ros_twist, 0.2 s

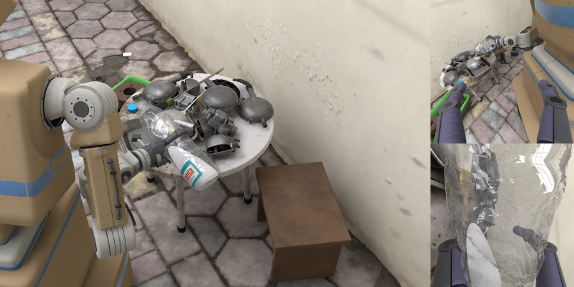R 361 -411 119, 76 -62 -17, -1 -27 96, 48, tips 0 -37 145, 0 27 145. L 285 108 246, -2 -89 -45, -98 12 -19, 126, tips 0 75 146, 0 -74 147. Camera -688 -665 1112, 72 12 -68, 15 -99 -1

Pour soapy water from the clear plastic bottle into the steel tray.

right_twist: {linear: {x: -0.002, y: -0.005, z: -0.007}, angular: {x: -0.05, y: 0.06, z: 0.00}}
right_gripper: {position: 0.033}
right_thumb: {thumb_x: 0.000, thumb_y: 0.000, thumb_z: 0.000}
right_index: {index_x: 0.000, index_y: 0.000, index_z: 0.000}
left_twist: {linear: {x: 0.000, y: 0.000, z: 0.000}, angular: {x: 0.00, y: 0.00, z: 0.00}}
left_gripper: {position: 0.126}
left_thumb: {thumb_x: 0.000, thumb_y: 0.000, thumb_z: 0.000}
left_index: {index_x: 0.000, index_y: 0.000, index_z: 0.000}
